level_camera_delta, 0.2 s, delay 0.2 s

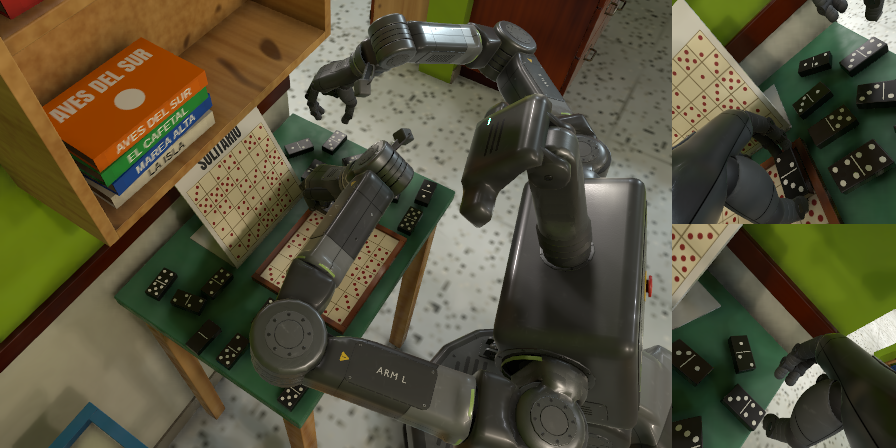R -6 808 815, 0 100 0, -94 0 34, 39, tips 15 20 124, 24 74 125, 7 74 125, -10 40 66, -21 39 60. L -8 847 615, -2 100 1, 83 2 -55, 51, tips 16 -13 125, 24 -79 125, 7 -79 125, -10 -42 56, -22 -42 51. Base. Camera 877, 0 83 56, 100 0 0

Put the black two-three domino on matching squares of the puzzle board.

R500500500500500500501t500500500i500500500r500500500l500500500 L499504503500500500485t501485499i499507500m500507499r500500500l500500500 B500500500
